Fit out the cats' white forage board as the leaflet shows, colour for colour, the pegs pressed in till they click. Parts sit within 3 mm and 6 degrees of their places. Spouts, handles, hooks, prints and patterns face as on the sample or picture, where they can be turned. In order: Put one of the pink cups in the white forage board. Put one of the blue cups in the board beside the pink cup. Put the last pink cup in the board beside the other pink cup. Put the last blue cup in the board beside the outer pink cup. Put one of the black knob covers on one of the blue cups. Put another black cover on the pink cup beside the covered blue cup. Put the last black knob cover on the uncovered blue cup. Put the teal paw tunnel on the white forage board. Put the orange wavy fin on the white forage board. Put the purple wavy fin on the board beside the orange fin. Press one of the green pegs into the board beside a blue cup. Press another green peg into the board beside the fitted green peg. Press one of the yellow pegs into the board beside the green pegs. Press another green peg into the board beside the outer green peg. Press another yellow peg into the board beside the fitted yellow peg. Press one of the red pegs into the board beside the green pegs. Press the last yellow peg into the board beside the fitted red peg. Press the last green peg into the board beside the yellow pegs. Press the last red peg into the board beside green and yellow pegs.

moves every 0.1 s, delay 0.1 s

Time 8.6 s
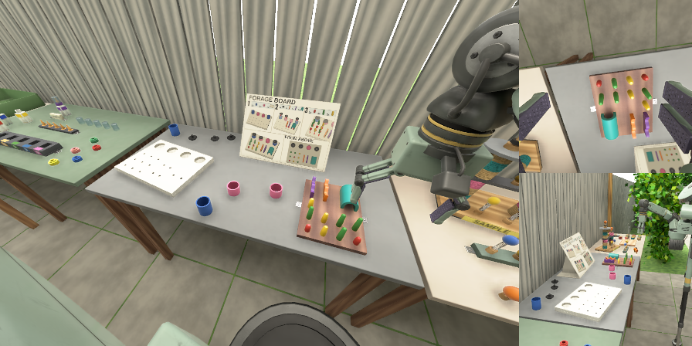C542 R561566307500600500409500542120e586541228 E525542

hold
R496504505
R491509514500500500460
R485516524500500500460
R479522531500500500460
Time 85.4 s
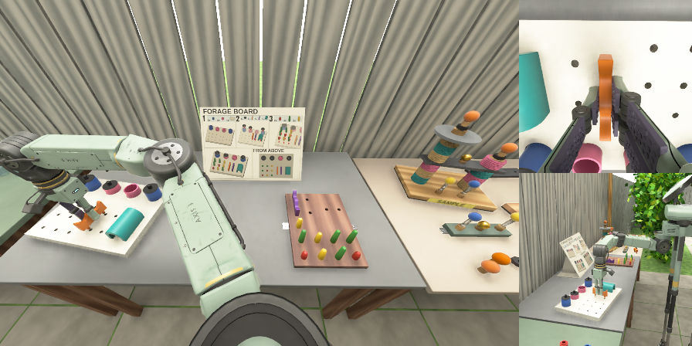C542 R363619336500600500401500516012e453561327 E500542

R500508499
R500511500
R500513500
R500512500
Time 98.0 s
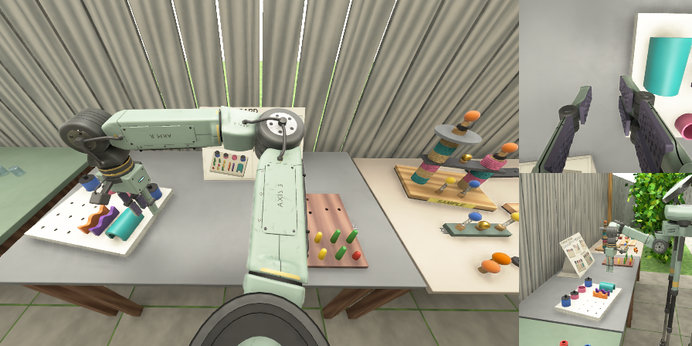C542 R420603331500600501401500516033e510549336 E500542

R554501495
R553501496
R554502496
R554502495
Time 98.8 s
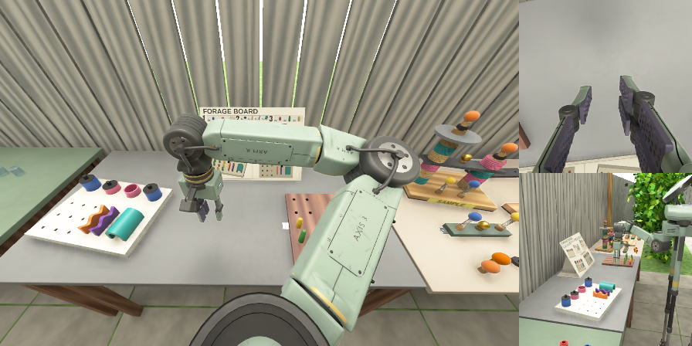C542 R467604327500600500401500516033e556554317 E500542

R553501496e541506452
R554501495e538498444
R553501495e532501444
R553501496e527499441
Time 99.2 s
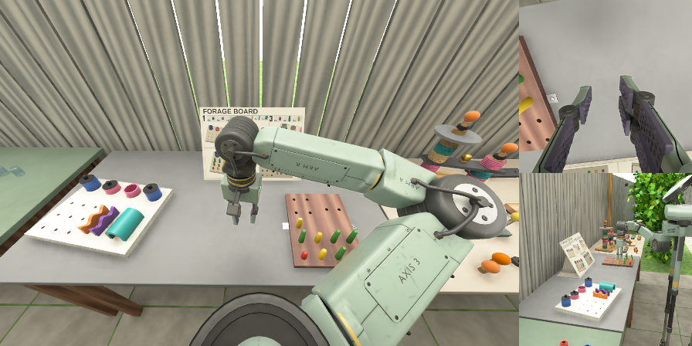C542 R491604325500600500401500516033e575558295 E500542

R553501496e521501443
R552501495e516499443
R550504496e511499446
R547507497e508505454
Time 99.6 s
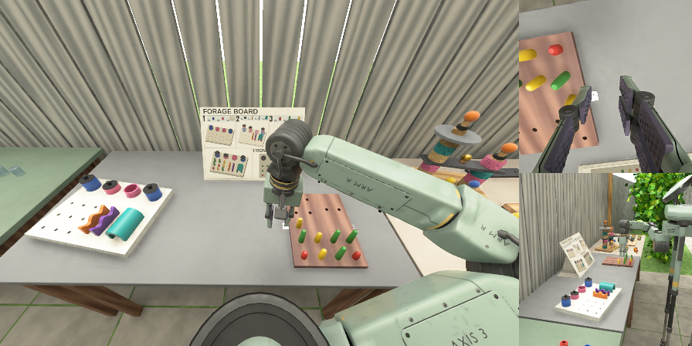C542 R514605324500600500401500516033e585559270 E500542

R535510497e506512469
R521513498
R510510500
hold
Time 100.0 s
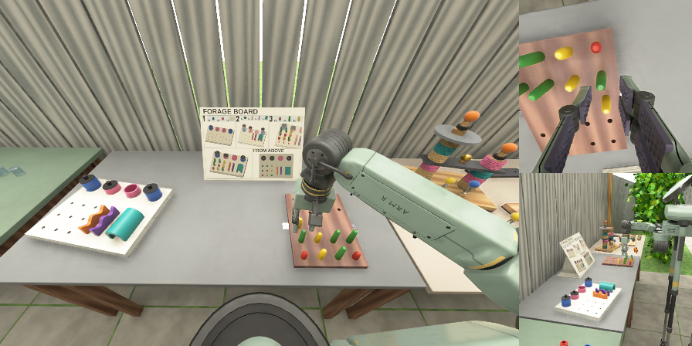C542 R530609322500600500401500516033e588563255 E500542

R500500500
hold
R500502500
R500514501
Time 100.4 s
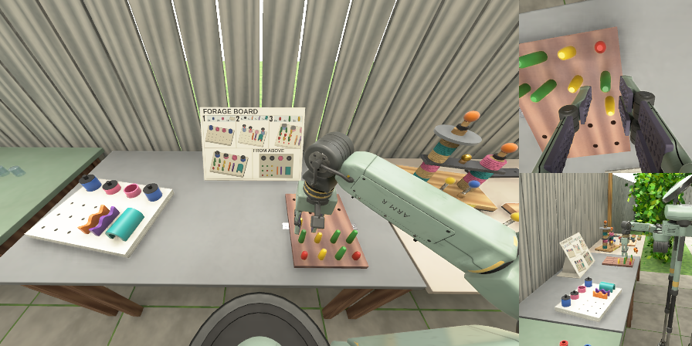C542 R531610322500600500401500516033e588564255 E500542

R500527501
R500532500
R500530499
R499523500
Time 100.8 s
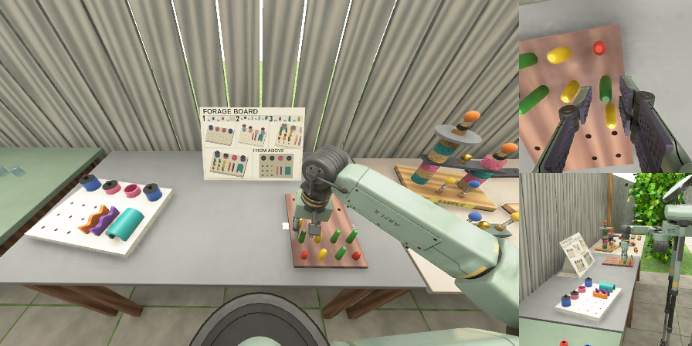C542 R531619323500600499401500516033e589569254 E500542

R500514500501500500467
R500507500
R500503500
R500501500
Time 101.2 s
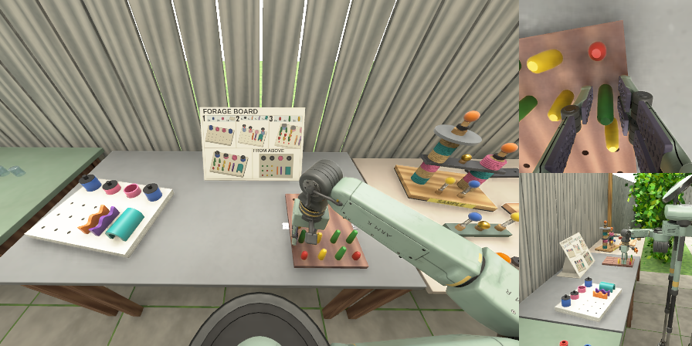C542 R531627323500600500401500516026e589572254 E500542

hold
hold
hold
R500487500
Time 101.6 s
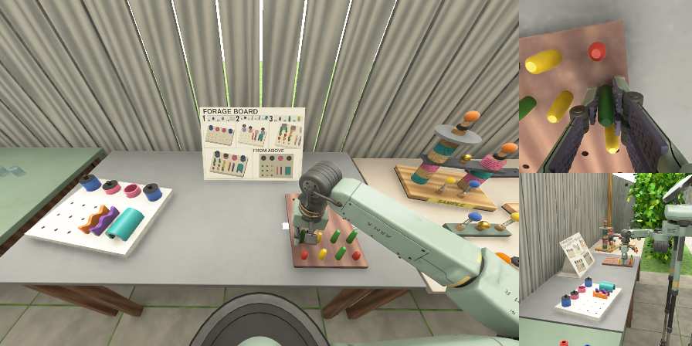C542 R531627323500600500401500516015e589573254 E500542

R498473501
R485467505
R470469509
R459477514
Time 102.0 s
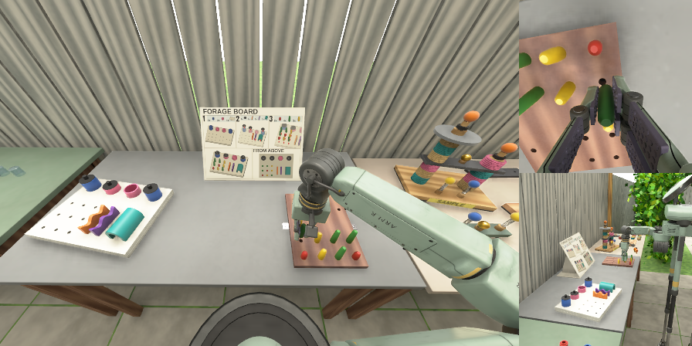C542 R528617323500600501401500516015e589567257 E500542

R452484516
R450489516
R450491517
R450491517
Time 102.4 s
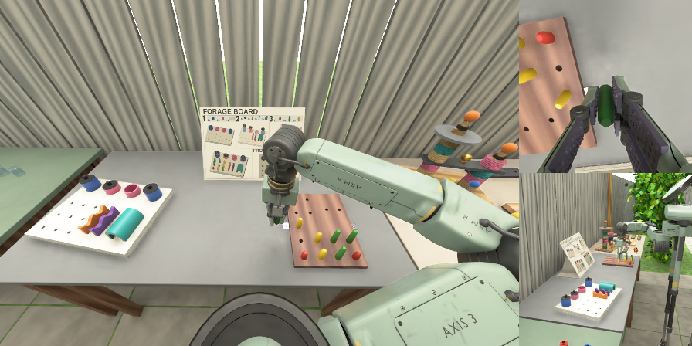C542 R508609330501600500401501516015e582557279 E500542

R449491517e469480548
R450491516500500501500
R449490517
R450490517
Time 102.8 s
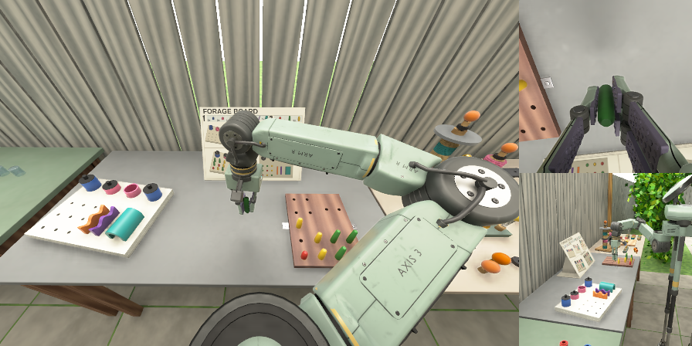C542 R486605337501600500401501516015e569549301 E500542

R450490517
R451491516
R454492515e460507534
R463493513e468511527
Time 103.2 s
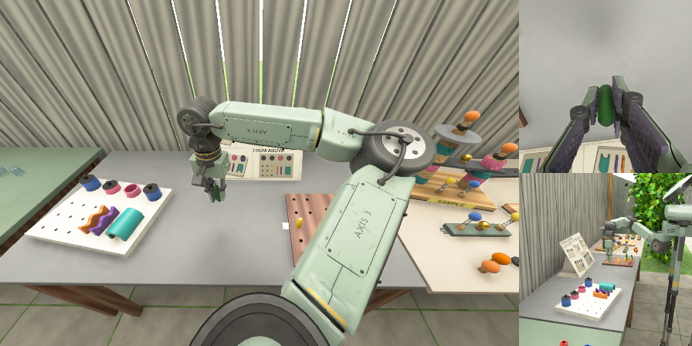C542 R464601344501600499401501516015e550544318 E500542

R474496509e477504516
R487497505
hold
hold
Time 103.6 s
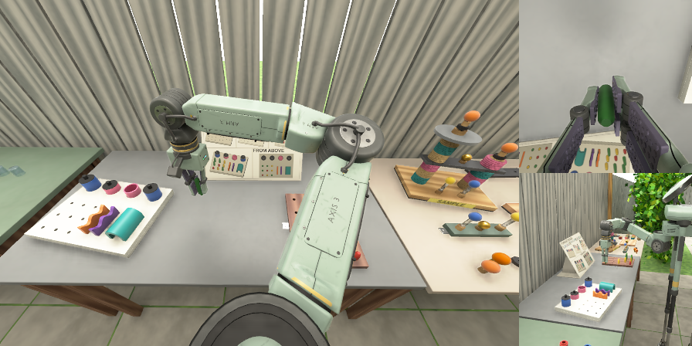C542 R452599348500600500401500516015e539546326 E500542

hold
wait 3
R501500499
hold
hold
